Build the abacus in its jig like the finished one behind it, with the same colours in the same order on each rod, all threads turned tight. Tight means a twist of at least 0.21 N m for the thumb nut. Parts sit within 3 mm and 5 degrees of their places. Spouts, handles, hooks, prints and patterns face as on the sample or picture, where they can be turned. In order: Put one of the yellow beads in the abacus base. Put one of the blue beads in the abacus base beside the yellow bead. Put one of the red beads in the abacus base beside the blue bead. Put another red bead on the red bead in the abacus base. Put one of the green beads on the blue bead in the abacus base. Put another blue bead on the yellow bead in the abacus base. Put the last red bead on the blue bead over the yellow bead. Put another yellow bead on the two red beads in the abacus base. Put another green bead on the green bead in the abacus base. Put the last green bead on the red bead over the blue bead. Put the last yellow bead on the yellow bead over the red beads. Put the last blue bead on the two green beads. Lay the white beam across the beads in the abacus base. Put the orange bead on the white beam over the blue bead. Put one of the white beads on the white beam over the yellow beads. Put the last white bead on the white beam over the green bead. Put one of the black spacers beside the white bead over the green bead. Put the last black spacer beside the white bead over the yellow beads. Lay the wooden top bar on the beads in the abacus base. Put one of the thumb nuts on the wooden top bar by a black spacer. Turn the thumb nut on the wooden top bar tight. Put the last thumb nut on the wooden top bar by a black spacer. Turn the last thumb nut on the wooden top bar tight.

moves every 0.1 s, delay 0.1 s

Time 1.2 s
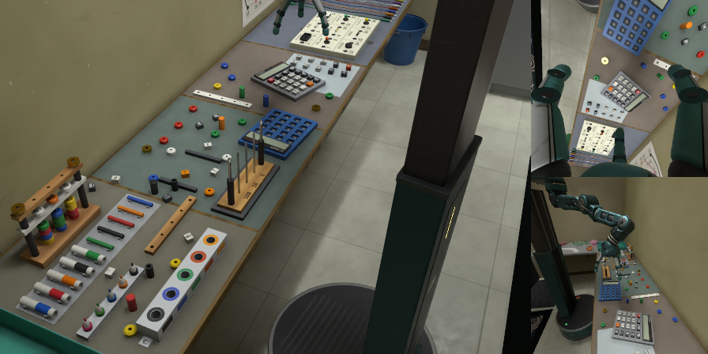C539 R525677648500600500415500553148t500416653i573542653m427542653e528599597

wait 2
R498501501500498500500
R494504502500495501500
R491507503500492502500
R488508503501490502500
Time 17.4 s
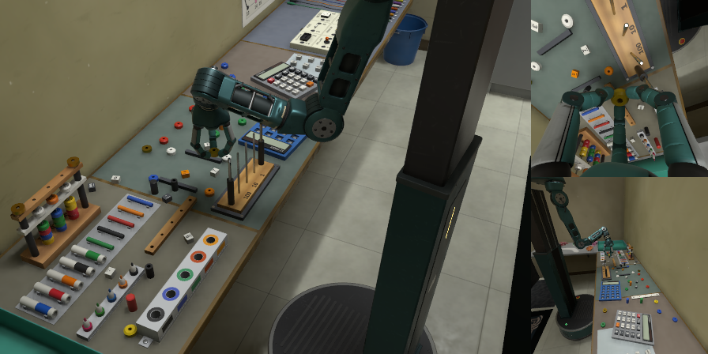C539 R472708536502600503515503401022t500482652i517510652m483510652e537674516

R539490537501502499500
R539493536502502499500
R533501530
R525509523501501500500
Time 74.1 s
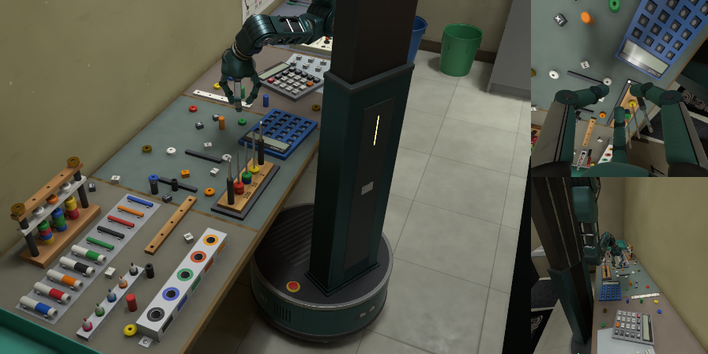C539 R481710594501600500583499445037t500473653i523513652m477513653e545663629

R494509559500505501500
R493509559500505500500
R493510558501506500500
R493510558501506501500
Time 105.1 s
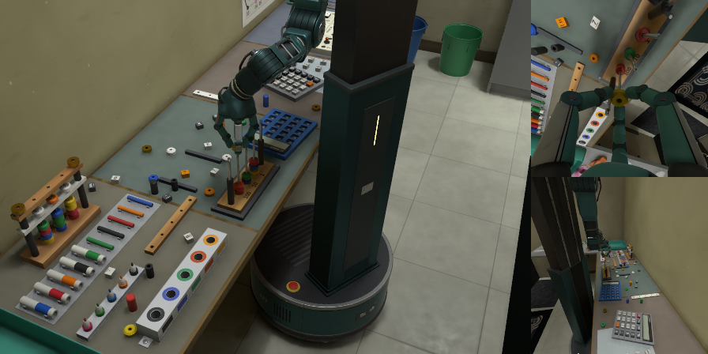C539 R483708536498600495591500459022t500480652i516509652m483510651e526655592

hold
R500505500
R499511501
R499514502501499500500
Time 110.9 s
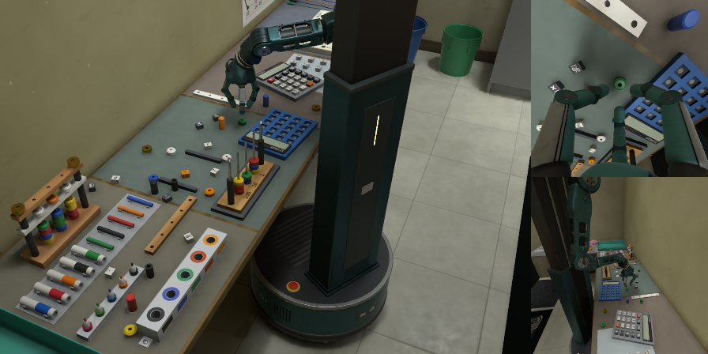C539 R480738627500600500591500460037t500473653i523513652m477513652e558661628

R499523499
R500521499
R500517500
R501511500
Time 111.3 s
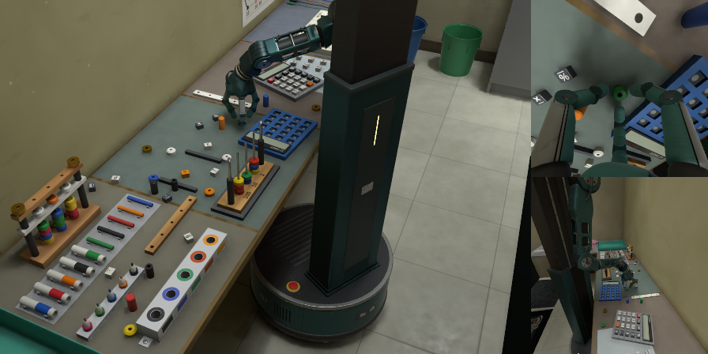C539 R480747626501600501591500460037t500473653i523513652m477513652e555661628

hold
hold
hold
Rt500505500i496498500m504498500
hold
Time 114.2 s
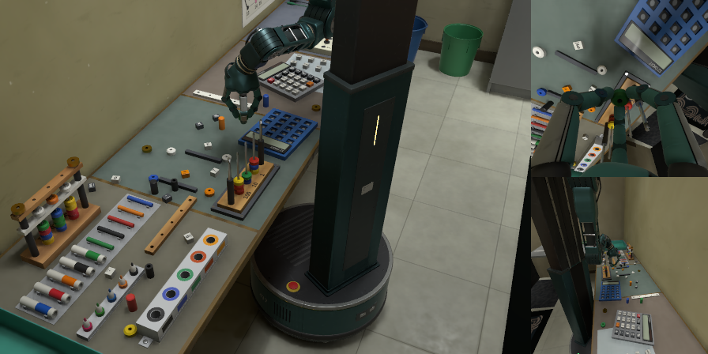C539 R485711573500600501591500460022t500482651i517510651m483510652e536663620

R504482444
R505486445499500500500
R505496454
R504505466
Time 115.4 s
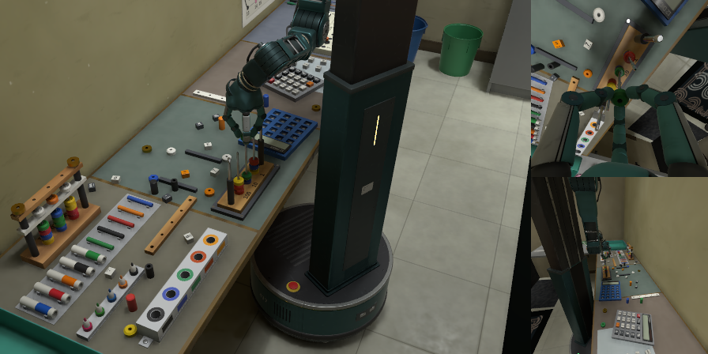C539 R487708546500600500591500460022t500482651i517510651m483510652e529658600

R499514501
R500516500
R500525500
R500535500
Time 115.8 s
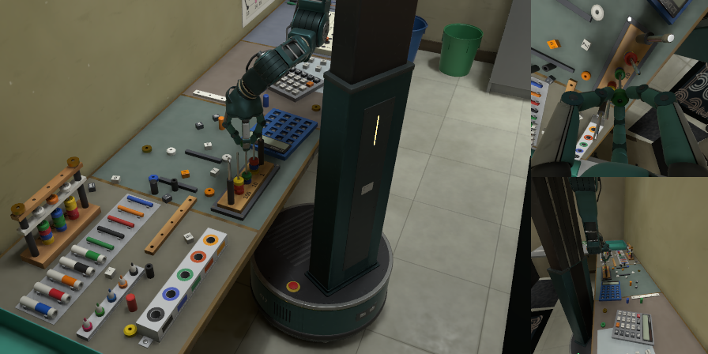C539 R487716546500600500591500460022t500482651i517510651m483510652e529658600

R500541501
R500542501t500511495i484491491
R500535501500500500500m516490490
R500525501
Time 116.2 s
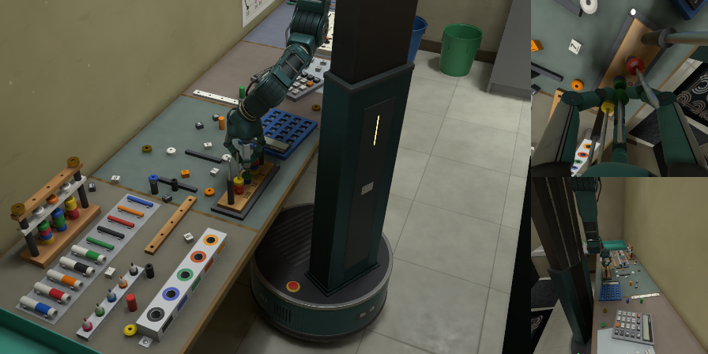C539 R487732546500600500591500460022t500482651i517510651m483510652e528657598

R499513501
hold
hold
hold
Rt500506498i492495496m508495496
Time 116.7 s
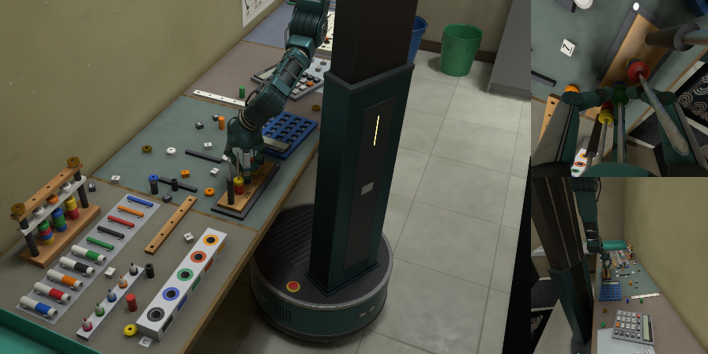C539 R487736546500600500591500460022t500481652i517510651m483510651e528657597

Rt500501500i499500500m501500500
Rt500499500i501500500m499500500
Rt500498500i501501500m499501500
R500500500t500498499i502501499m499501499
Rt500497500i502501500m498501500
Rt500497500i503502500m498501500
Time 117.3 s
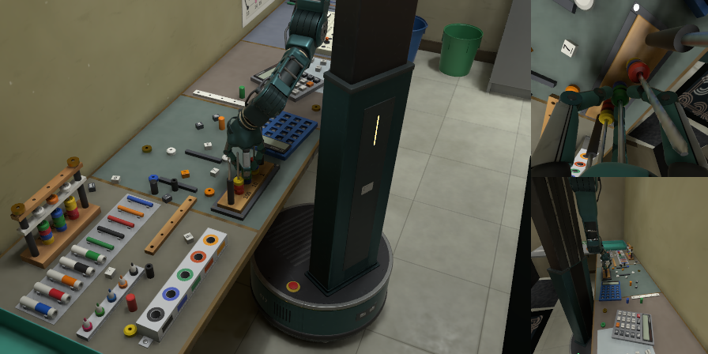C539 R487736547500600500591500460027t500479651i519511651m480511652e528657597

Ri502501500m498501500
Rt500497500i502501500m498501500
Rt500497501i502501501
Rm498501501
hold
R500492500t500499500
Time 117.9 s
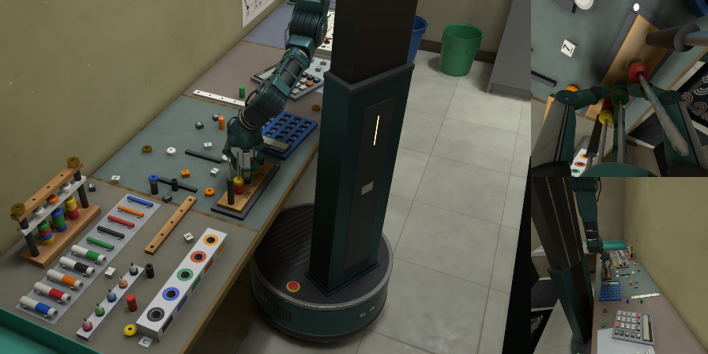C539 R487736546500600500591500460035t500474652i522513652m478513652e528657597

R500480500
R500465500
R501452501
R501445503
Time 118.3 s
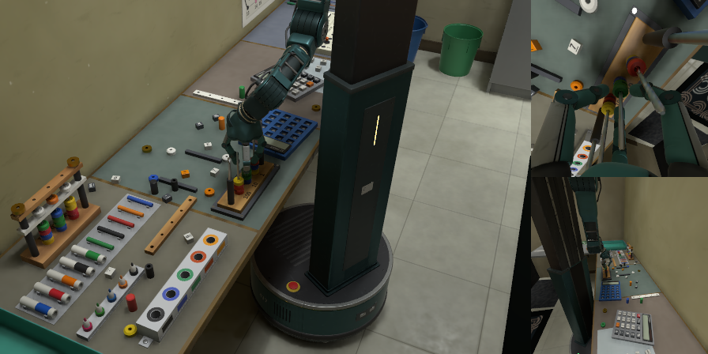C539 R487725546500600500591500460036t500473652i523513652m477513653e529658600

R501444506500501499500
R501455520501505499500
R501472539501511500500
R502488554501515500500
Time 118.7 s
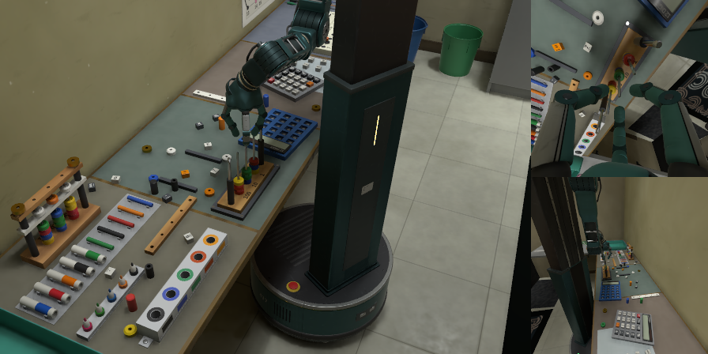C539 R487705552500600500590500456037t500473652i523513652m477513653e530660605

R503498560500516500500
R504504560500516500500
R505506559500517500500
R506507558501517500500
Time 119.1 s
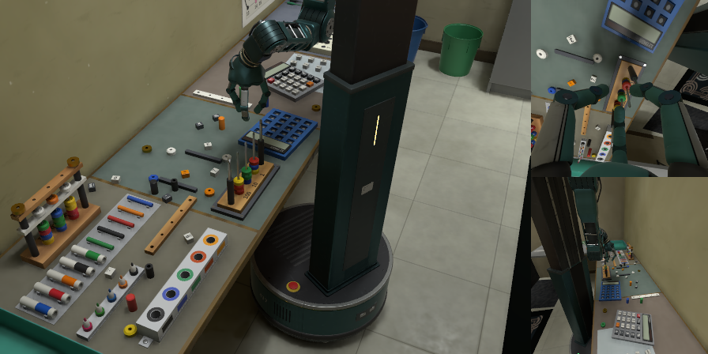C539 R488704575500600499577499437037t500473652i523513652m477513653e537663621

R507506558501518500500
R508505557500519500500
R509505555500520500500
R510505554500520500500
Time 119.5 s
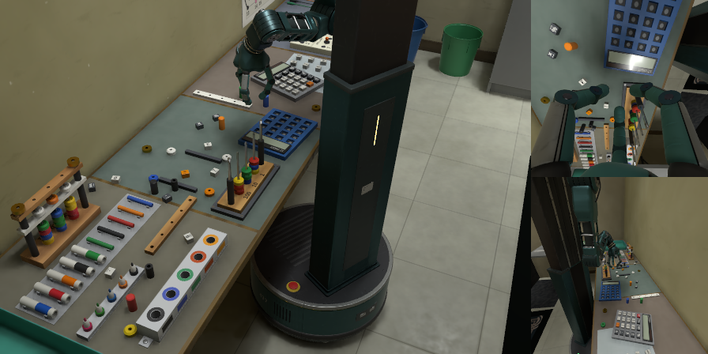C539 R491707599500600498558498419037t500473652i523513652m477513653e548662633

R510505553500520500500
R510505552500520500500
R509506551501520500500
R509507552501520500500
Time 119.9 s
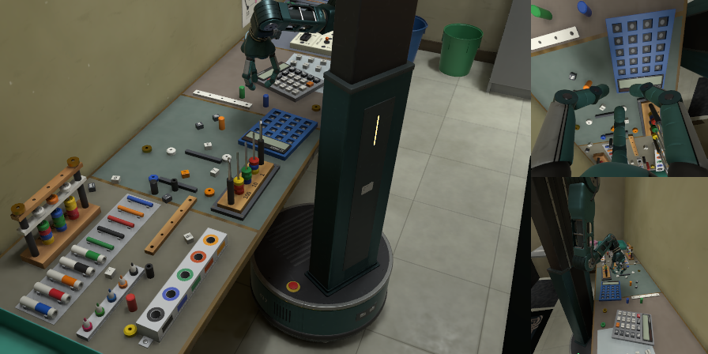C539 R495709621500600497532497405037t500473652i523513652m477513653e561660634

R509507552500520500500
R510507553500519500500
R510507553501519500500
R512508554501520500500
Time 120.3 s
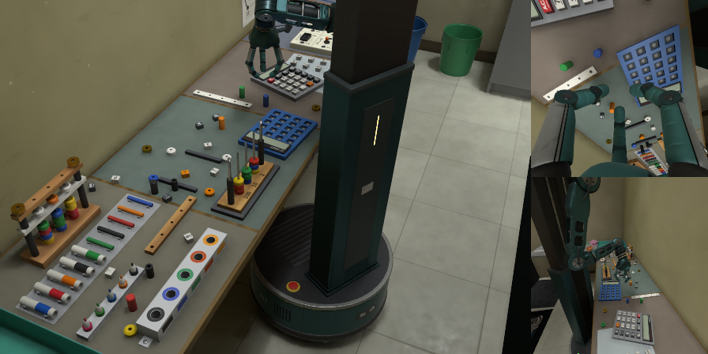C539 R499712642499600496505496400037t500473652i523513652m477513653e566659623

R515509555500520500500
R520510554500518500500
R526510551501516499500
R534511546501513499500
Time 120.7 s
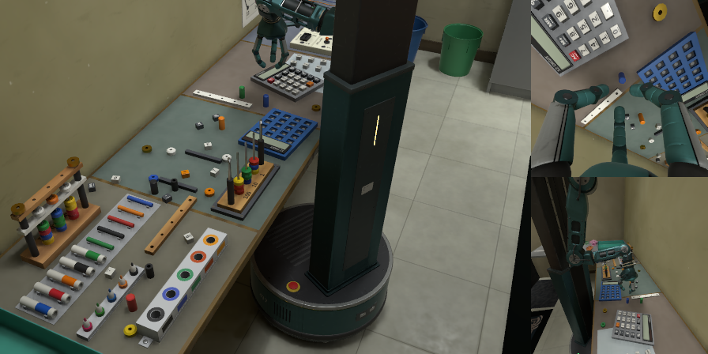C539 R506715664498600495478495403037t500473652i523513652m477513653e557660613

R541511540501510499500
R547512532501507499500
R551512525501505499500
R554514515501504500500
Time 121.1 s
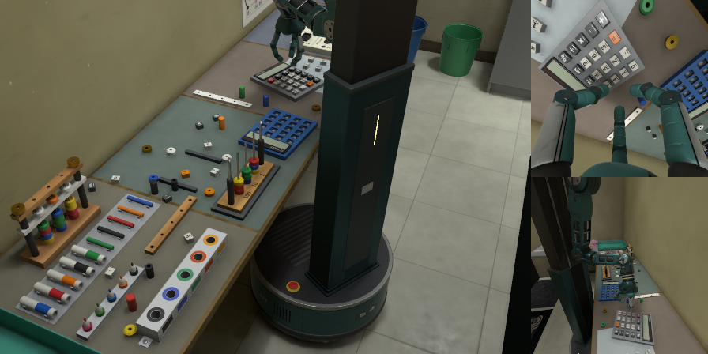C539 R523720679498600495464495407037t500473652i523513652m477513653e549660607

R555517504
R553520491500501499500
R548522479
R537522472501500499500
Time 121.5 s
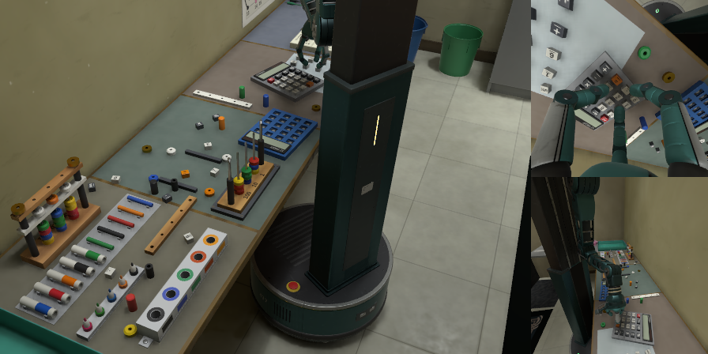C539 R545727679497600495461494408037t500473652i523513652m477513653e539659599

R523522471501501499500
R511518478
R504509489
hold
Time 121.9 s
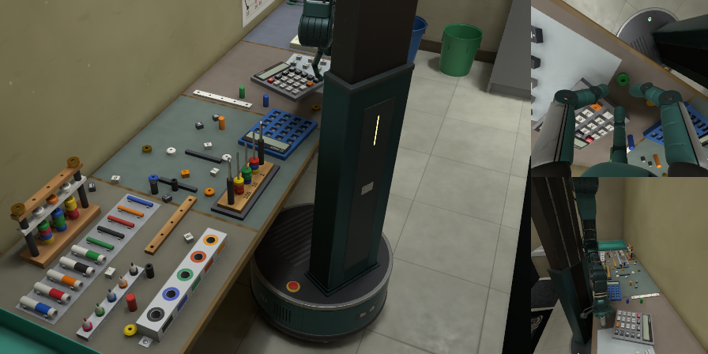C539 R553735669498600495460495408037t500473652i523513652m477513653e532657594

hold
hold
R500500500
hold
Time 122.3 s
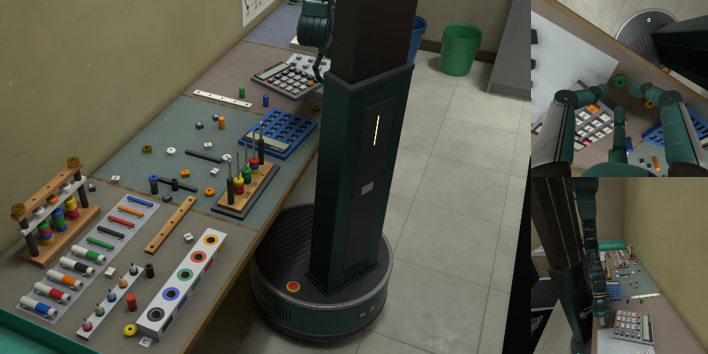C539 R554735669498600496460495408037t500473652i523513652m477513653e532657594

hold
R501511499
R502521498
R502525498
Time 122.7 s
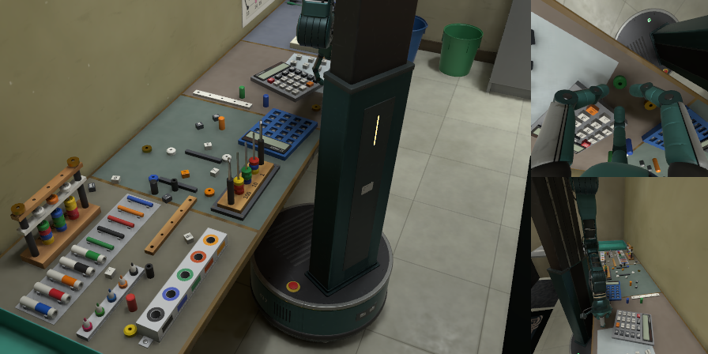C539 R554739668498600495460495408037t500473652i523513652m477513653e532657595

R501524498501501500500
R500521499
R500518499
R500510500
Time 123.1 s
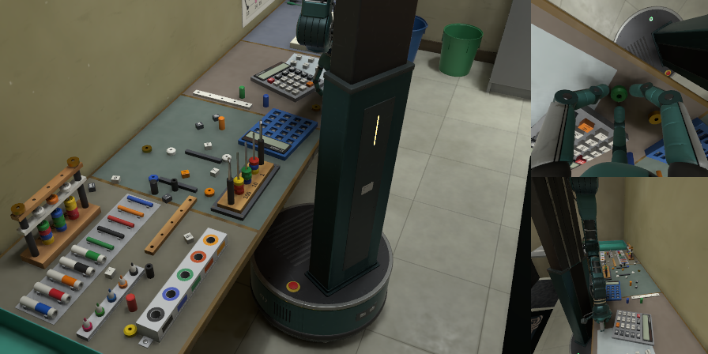C539 R554748668498600496459496409037t500473652i523513652m477513653e532658598

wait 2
Rt500502500i498499500m503498500
Rt500504500i496498500m505497500
Rt500504500
Rt500504500i496498500m505497500
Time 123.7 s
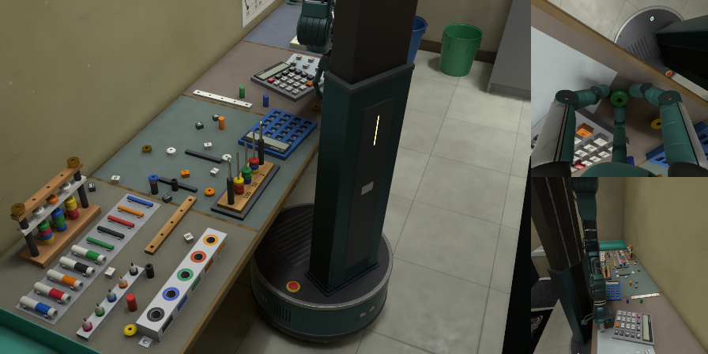C539 R554749668498600496459496409031t500476652i521512652m480512653e532658598

Rt500504500i496498500
Rt500501500i498499499m502499499
Rt500506498i492495496m509495496
Rt500511495i486492492m515491492
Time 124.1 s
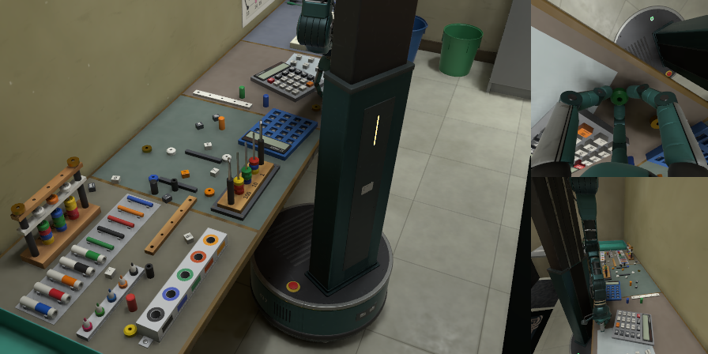C539 R554749668498600496459496409025t500479653i518510652m483510653e532658598

Rt500514494i483490491m517490490
Rt500513494
Rt500512494
Ri485491492
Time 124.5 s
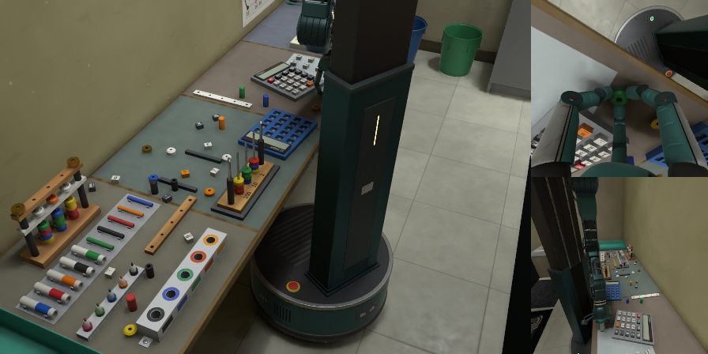C539 R554749668498600496459496409022t500480652i517510651m484509652e532658598

hold
R500498500
R500488500
R500476502
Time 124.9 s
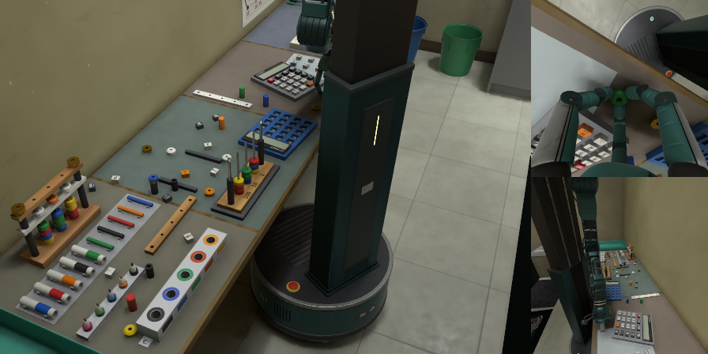C539 R554748668498600496459496409022t500480652i517510651m484509652e532658598

R498463508500498500500
R494455515500495500500
R487456524500491500500
R479462530500488500500
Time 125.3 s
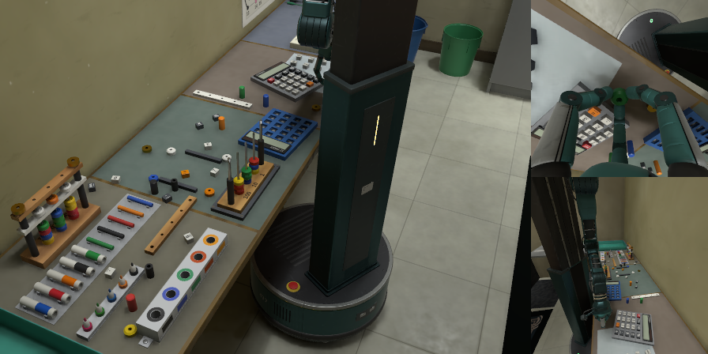C539 R553733672499600497464496407022t500480652i517510651m484509652e534657596

R470467531501487500500
R463470527501486501500
R456473519502485501500
R453474511502485501500
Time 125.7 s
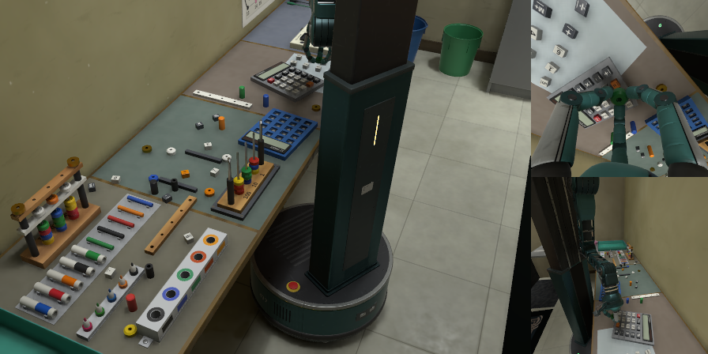C539 R540719683499600498482497402022t500480652i517510651m484509652e543660602

R450477503502484501500
R449480496502483500500
R449483489502482500500
R450486483502482501500
